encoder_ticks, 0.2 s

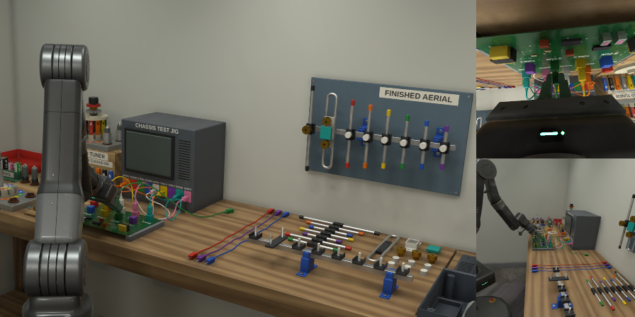R joints -82 30 115 -106 27 134, 213 508 61, 52 54 -66, -72 70 0, 12. Torso joints 320. Base. Camera 99 -1245 644, 26 94 -24, 97 -25 4
1116,2394,3358,839,2360,3572,12,320,0,0,2048

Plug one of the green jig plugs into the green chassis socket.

1119,2406,3358,840,2353,3572,0,319,0,0,2048
